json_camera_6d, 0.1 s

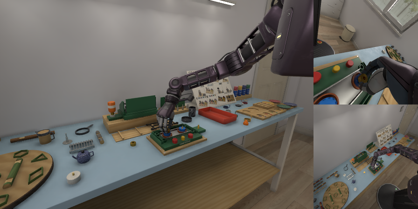R 47 108 667, 2 95 30, -60 25 -76, 17, tips 12 26 103, 19 56 105, 5 55 104, -8 33 53, -18 32 48. Base. Camera 355, -1 -96 -29
{"arm": {"position": [0.047, 0.108, 0.667], "rotation": [0.800, 0.165, -0.577, -0.600, 0.247, -0.761], "gripper": 0.017, "thumb": [0.012, 0.026, 0.103], "index": [0.019, 0.056, 0.105], "middle": [0.005, 0.055, 0.104], "ring": [-0.008, 0.033, 0.053], "little": [-0.018, 0.032, 0.048]}, "base": [0.000, 0.000, 0.000]}

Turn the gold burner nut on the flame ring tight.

{"arm": {"position": [0.048, 0.108, 0.666], "rotation": [0.418, 0.265, -0.869, -0.908, 0.135, -0.396], "gripper": 0.002, "thumb": [0.015, 0.043, 0.097], "index": [0.019, 0.048, 0.103], "middle": [0.005, 0.047, 0.101], "ring": [-0.008, 0.033, 0.051], "little": [-0.017, 0.032, 0.047]}, "base": [0.000, 0.000, 0.000]}
